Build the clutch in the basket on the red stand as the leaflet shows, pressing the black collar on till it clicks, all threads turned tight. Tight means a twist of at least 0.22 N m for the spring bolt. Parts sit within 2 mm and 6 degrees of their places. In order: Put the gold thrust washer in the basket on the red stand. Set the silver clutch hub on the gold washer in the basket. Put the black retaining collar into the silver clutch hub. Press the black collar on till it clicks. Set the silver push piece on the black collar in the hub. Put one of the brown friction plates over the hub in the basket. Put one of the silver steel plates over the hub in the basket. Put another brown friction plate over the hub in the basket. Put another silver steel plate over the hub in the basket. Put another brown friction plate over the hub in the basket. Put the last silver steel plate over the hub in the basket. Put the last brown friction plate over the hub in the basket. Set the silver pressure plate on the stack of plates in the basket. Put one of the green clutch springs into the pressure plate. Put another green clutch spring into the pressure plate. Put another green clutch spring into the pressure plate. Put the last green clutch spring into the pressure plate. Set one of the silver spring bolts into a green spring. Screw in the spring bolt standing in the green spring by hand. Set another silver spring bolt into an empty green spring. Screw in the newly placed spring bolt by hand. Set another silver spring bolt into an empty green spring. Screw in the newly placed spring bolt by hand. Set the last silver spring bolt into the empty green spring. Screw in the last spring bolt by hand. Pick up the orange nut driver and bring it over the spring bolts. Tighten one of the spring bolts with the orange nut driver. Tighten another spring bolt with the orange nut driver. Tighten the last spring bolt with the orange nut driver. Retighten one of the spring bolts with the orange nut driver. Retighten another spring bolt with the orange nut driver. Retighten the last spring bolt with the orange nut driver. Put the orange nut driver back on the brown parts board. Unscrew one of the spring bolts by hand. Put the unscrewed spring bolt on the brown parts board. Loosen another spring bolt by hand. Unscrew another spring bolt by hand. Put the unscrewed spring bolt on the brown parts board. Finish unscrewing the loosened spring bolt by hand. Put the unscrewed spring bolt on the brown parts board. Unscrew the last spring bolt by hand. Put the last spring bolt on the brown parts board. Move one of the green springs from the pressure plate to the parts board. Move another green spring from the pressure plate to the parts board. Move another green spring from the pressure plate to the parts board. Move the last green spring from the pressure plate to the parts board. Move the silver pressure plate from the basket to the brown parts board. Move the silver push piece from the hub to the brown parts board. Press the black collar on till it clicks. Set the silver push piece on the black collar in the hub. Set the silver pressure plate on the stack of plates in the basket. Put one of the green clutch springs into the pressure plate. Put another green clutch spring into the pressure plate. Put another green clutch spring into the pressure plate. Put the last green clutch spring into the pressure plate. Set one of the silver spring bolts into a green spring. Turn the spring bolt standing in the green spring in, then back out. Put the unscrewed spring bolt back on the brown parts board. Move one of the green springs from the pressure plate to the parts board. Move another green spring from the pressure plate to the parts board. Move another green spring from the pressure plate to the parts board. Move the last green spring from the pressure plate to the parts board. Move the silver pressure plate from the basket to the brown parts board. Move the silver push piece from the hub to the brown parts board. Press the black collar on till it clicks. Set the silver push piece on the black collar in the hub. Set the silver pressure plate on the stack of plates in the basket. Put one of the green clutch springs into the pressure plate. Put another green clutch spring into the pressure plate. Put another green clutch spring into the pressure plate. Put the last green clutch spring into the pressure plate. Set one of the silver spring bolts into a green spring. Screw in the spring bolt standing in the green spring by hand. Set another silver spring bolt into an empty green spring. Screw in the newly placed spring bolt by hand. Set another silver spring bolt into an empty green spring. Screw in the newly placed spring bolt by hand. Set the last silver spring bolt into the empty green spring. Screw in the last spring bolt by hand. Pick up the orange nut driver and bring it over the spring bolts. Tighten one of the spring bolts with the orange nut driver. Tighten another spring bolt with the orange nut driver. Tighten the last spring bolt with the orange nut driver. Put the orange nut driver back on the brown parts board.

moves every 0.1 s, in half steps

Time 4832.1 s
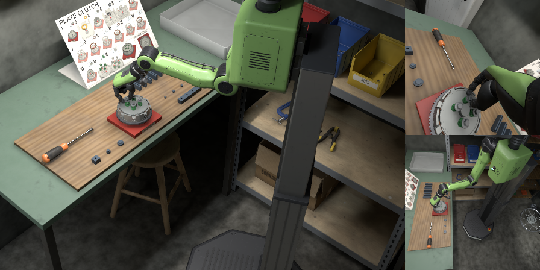C543 R444831656508599509402506517000t506537623i524557625m507545576r490541568e535788633

Rt498497501i502501500
Rt496495501i503503500
Rt498494500i501504500
Rt503494500i497505500
Rt508494500i493505500
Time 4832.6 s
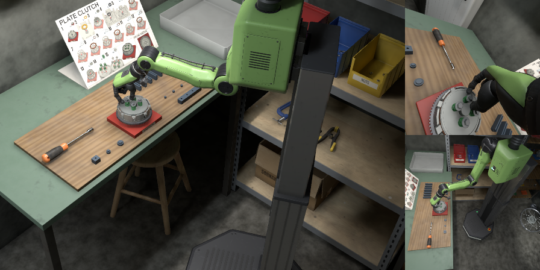C543 R444831656508599509402506517007t504531624i525561625m507545576r490541568e535788633

Rt510496500i491504500
Rt499501500i501500500
Rt501501500i498501500m500499499r500500499
Rt503500500i497502500m499499498r500499498
Rt506499500
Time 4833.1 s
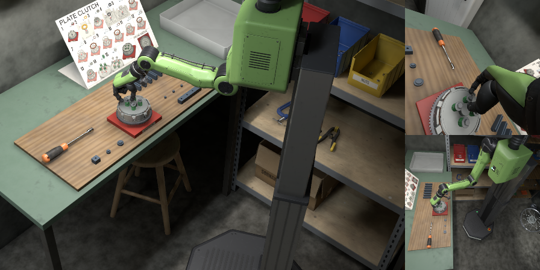C543 R444831656508599509402506517010t511529624i518565625m506544575r490541567e535788633

Rt504505500i497498500
Rt501505500
Ri499496500
Rt500499500i500496500
Ri500495500
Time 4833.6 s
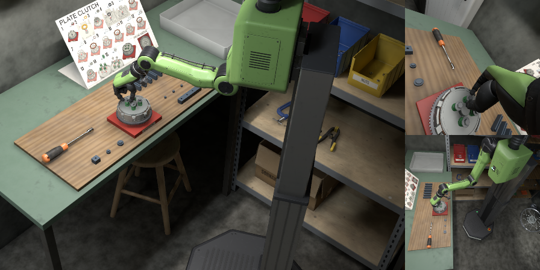C543 R444831656508599509402506517007t515531625i516562625m506544574r490540566e535788633

Ri500495500
Rt500503499i500498499
Rt501506499i501497499m500500498r500500498
Rm500500497r500500497
Rt501506499i501496499r500500497
